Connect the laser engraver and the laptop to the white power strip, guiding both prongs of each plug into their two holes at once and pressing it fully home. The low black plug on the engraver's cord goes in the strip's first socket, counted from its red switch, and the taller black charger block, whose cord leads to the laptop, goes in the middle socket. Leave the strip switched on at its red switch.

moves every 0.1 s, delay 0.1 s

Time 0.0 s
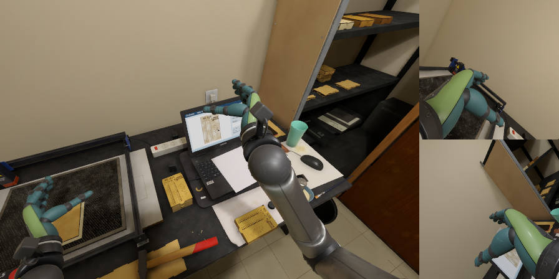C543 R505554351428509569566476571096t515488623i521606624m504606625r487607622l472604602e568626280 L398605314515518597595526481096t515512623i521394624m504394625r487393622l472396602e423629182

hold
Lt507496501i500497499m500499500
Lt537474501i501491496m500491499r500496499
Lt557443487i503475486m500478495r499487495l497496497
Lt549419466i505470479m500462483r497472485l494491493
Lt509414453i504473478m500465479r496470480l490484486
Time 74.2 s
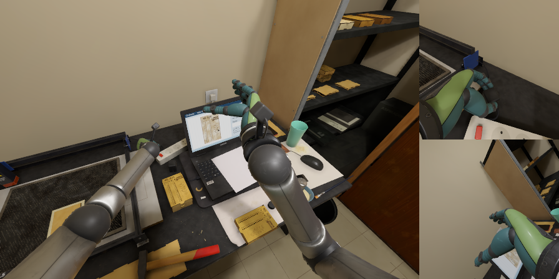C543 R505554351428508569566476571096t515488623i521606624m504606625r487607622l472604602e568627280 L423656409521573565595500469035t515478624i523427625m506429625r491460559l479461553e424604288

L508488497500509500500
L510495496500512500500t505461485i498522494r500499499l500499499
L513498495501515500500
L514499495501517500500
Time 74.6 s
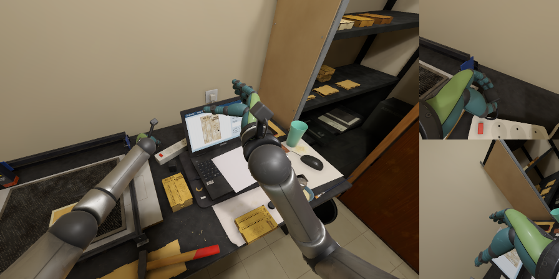C543 R505554351428509569566476571096t515488623i521606624m504606625r487607622l472604602e568627280 L426650408529573561590500457035t514478624i524427625m507429626r490459557l479460552e417606285

L513500495500517500500i497522494m498522492r500499499l500499499
L514500496500516500500
L514500496500516500500
L514500496500517500500
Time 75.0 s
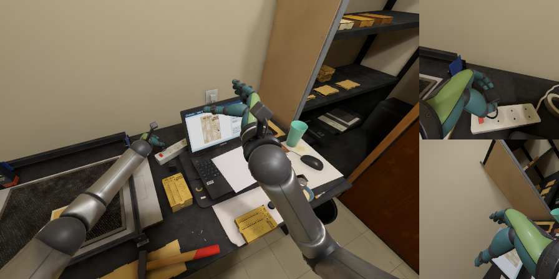C543 R505554351428509569566476571096t515488623i521606624m504606625r487607622l472604602e568627280 L433650406543573553577501436035t514478624i524428625m507429626r490458556l478458551e412606282

L513499496500516499500
L511499496500513500500
L510500497500511500500
L507503498500508500500
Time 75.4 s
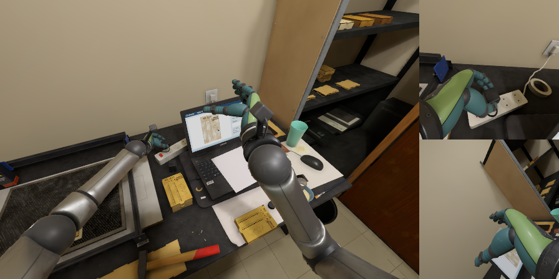C543 R505554351428509569566476571096t515488623i521606624m504606625r487607622l472604602e568627280 L439650403554573541560501420035t514478624i524428626m507429626r490458556l478458551e407604282

L504506498499505500500
L502505499
hold
hold
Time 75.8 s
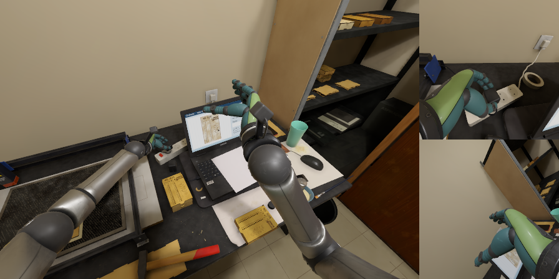C543 R505554351428509569566476571096t515488623i521606624m504606625r487607622l472604602e568627280 L442652403558573536553500415035t514478624i524428626m507429626r490458556l478458551e407602283

hold
hold
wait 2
L500501500500498500500
L500503500500496500500
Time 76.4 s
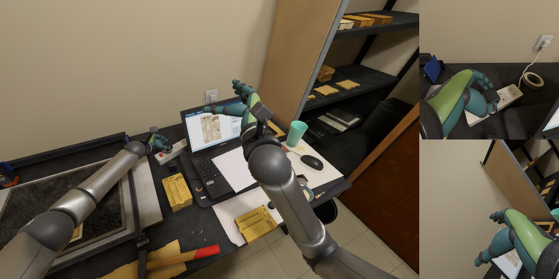C543 R505554351428509569566476571096t515488623i521606624m504606625r487607622l472604602e568627280 L442652403558573536554500416035t514478624i524428626m507429626r490458556l478458551e407602283

L501507500
L501510500
L500511500
L500510499e502500501
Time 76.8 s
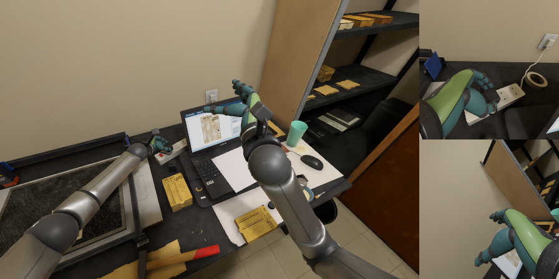C543 R505554351428509569566476571096t515488623i521606624m504606625r487607622l472604602e568627280 L442655403556573538556500417035t514478624i524428626m507429626r490458556l478458551e409604283

L500510499e502500501
L500510499e503502500
L500513497500500500500e503504499
L500517496
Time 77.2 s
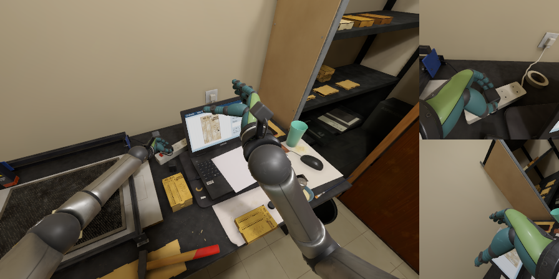C543 R505554351428508569566476571096t515488623i521606624m504606625r487607622l472604602e568627280 L442657403557572539556501417035t516478624i524427626m507430626r490458556l478458551e409604283

L500521495
L500524495
L501523495
hold
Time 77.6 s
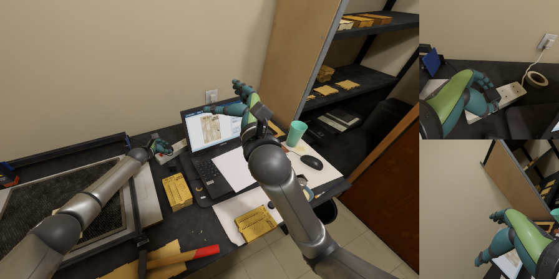C543 R505554351428508569566476571096t515488623i521606624m504606625r487607622l472604602e568627280 L441658403557571540556502417034t518478624i525427626m507430626r490458556l478458551e409604283

hold
hold
L502515497
L502509499
L502504500
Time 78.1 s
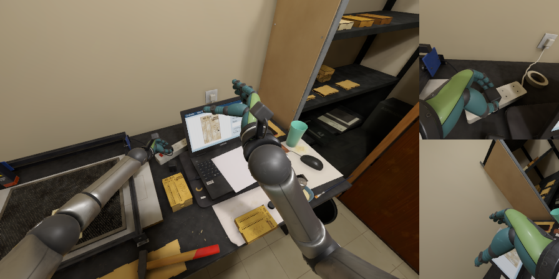C543 R505554351428508569566476571096t515488623i521606624m504606625r487607622l472604602e568627280 L442658403557572540556501417034t518478624i525427626m507430626r490458556l478458551e409604283

L502501501
L501500501
hold
hold
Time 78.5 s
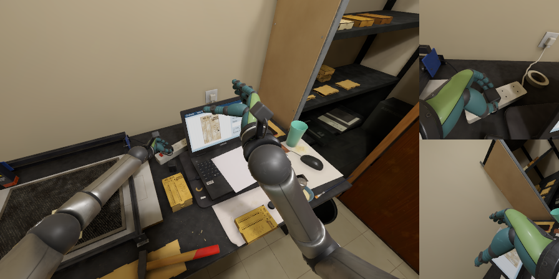C543 R505554351428509569566476571096t515488623i521606624m504606625r487607622l472604602e568627280 L442657403557573539556500417034t516478624i524427626m506430626r490458556l478458551e409604283

Lt502464487i498520494m499519492r500499500l500500501
Lt500482496i499508498m500507497r500500503l500500503
Lt499503500i499495500m500493499r500502508l501502507
Lt499511500i499490500m500488499l500502504
L500501500t499513500i500490500m500488500r500501503l500501502
Lt499512500i500494500m500493500r500500502l500500502
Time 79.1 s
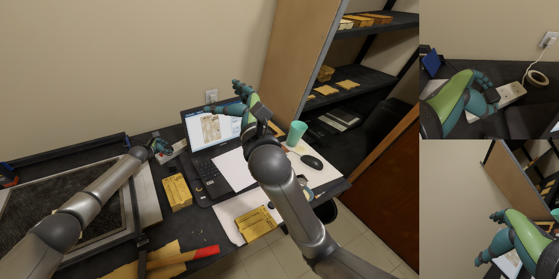C543 R505554351428509569566476571096t515488623i521606624m504606625r487607622l472604602e568627280 L442658403557573538556500417048t516484624i523420626m506421625r490460563l478460556e410604283

Lt499505500i500499500m500498500r500500502
Lt499500500
Lt500498500r500500502l500500501
Lr500500501
hold
Ll501501501
L500491499
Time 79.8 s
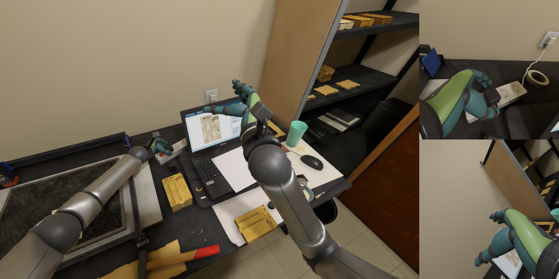C543 R505554351428509569566476571096t515488623i521606624m504606625r487607622l472604602e568627280 L442658403557573538556500417058t515490624i524417626m506417625r490460566l478460559e410604283

L500476499
L501472495500502501500
L503479490499506502500
L504490483498510503500e478492493
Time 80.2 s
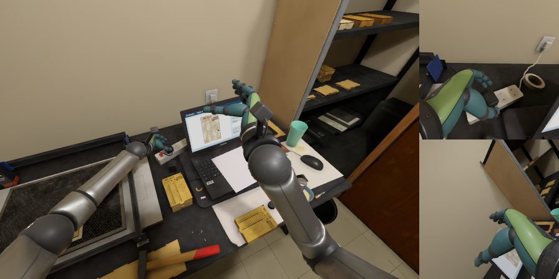C543 R505554351428508569566476571096t515488623i521606624m504606625r487607622l472604602e568627280 L442650402556573538555501417058t515490624i523417626m506417625r490460566l479461559e406603282

L506495477498512504500e476491491
L507499473498514504500
L508500471498515505500
L507499473498514505500
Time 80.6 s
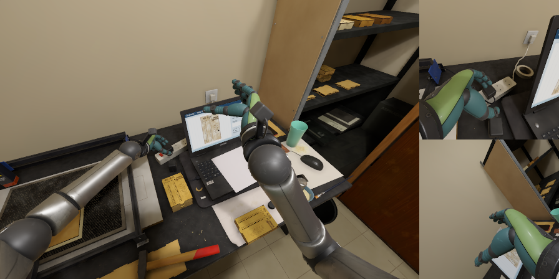C543 R505554351428508569566476571096t515488623i521606624m504606625r487607622l472604602e568627280 L444647394557577528543501410058t515490624i523417626m506417625r490460566l479461559e396600278

L506499478498512504500
L504503484498509502500
L503510490499506501500
L501511495
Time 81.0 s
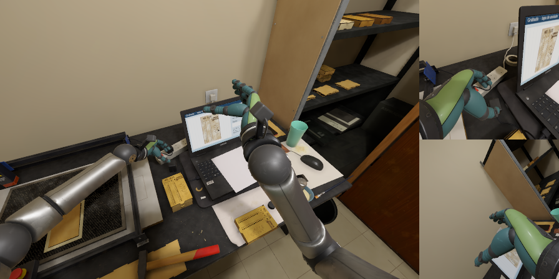C543 R505554351428509569566476571096t515488623i521606624m504606625r487607622l472604602e568627280 L447647382556581514523500403058t515490624i523417626m506417625r490460566l479461559e390598274

L500506499
hold
hold
hold
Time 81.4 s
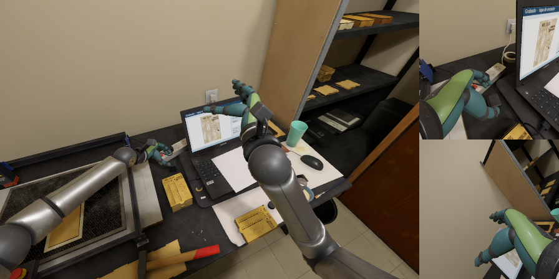C543 R505554351428509569566476571096t515488623i521606624m504606625r487607622l472604602e568627280 L448650380556582512521500402058t515490624i523417626m506417625r490460566l479461559e390598274

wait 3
L503506501500503500500
L505511501500505500500
L505516502500505500500
L504518502500505500500
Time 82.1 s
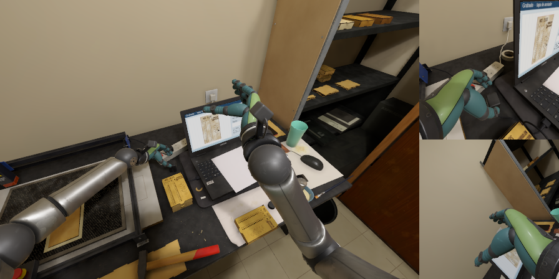C543 R505554351428509569566476571096t515488623i521606624m504606625r487607622l472604602e568627280 L449653381557582510516500401058t515490624i523417626m506417625r490460566l479461559e391599275

L502519501
L501516500
L500510499
hold
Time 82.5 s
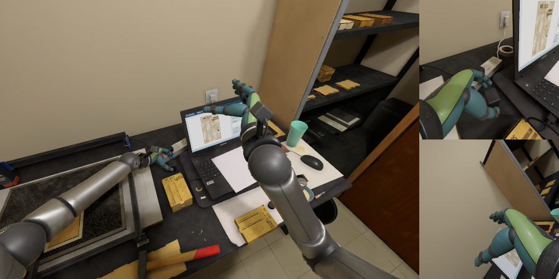C543 R505554351428509569566476571096t515488623i521606624m504606625r487607622l472604602e568627280 L450661381557582507513500401058t515490624i523417626m506417625r490460566l479461559e395601276

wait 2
Lt500497500i500502500m500503500
Lt500495500i500505500m500505500
Lt500495500m500505500
Lt500496500i500505500m500505500
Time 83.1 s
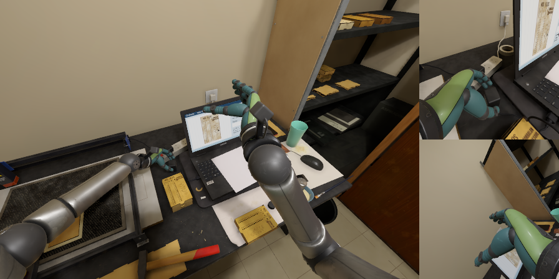C543 R505554351428509569566476571096t515488623i521606624m504606625r487607622l472604602e568627280 L450661381557582508513500401053t515487624i523419626m506419625r490460566l479461559e395601276

Lt500496500i500505500m500505500
Lt500496500i500505500m500505500
Lt500496500i500506500m500505500
Lt500496500i500506500m500505500
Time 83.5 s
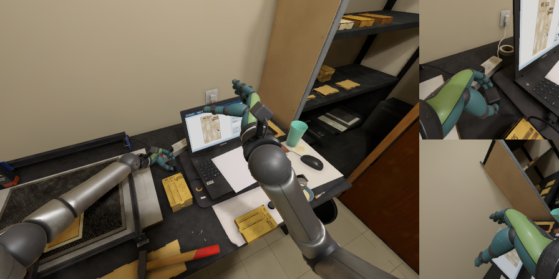C543 R505554351428509569566476571096t515488623i521606624m504606625r487607622l472604602e568627280 L450661381557582508513500401042t515482624i523426626m506426625r490460566l479461559e395601276

Lt500496500i500503500m500505500
Lt500499500m500501500
Lt501485497i499508498m500506498r500500499l500500499
Lt502471492i498515496m499512495r500500497l500500497
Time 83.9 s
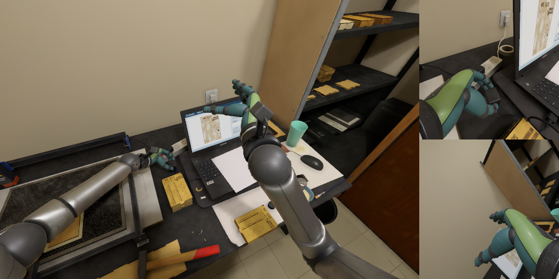C543 R505554351428509569566476571096t515488623i521606624m504606625r487607622l472604602e568627280 L450661381557582508513500401037t515481625i524429626m506429626r490460566l479461559e395601276

Lt504461486i498520494m499517493l501500497
Lr500500497
L500498500t504462486i498521493m499519493r500500497l501499498
L500485500r500500497l500500498
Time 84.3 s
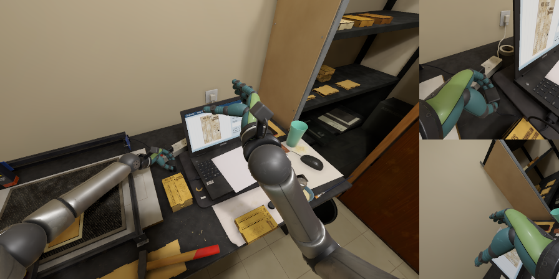C543 R505554351428509569566476571096t515488623i521606624m504606625r487607622l472604602e568627280 L450661381557582508513500401034t515478624i524430626m506430625r490460563l479461556e395601276

L500470501r500500497l500500498e488486501
L501464502500499500500i498521494m500518493r500500497l500500498
L503466504500497500500
L505476509500494500500r500499498l500499498
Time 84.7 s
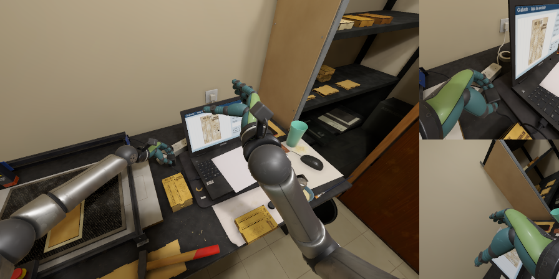C543 R505554351428508569566476571096t515488623i521606624m504606625r487607622l472604602e568627280 L450651381557582508514500401034t514479624i524430625m506430625r491460560l479461554e392597277

L507486515500490500500
L510495519500487500500
L512498522500485500500t505462486r499499499l500499499
L513499524500483500500
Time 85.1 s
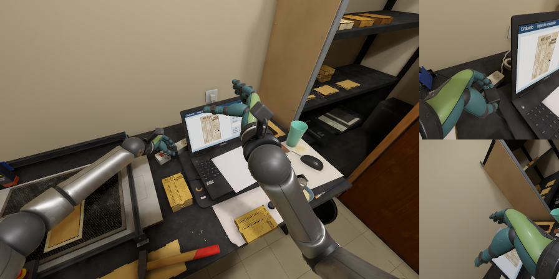C543 R505554351428509569566476571096t515488623i521606624m504606625r487607622l472604602e568627280 L453644389555582518530500405034t514479624i524430626m507430625r491459558l479460552e395596280

L513499525500482500500
L511500525500483500500t506462486r500499499l500499499
L508501525500483500500e533498517
L498503524500486500500
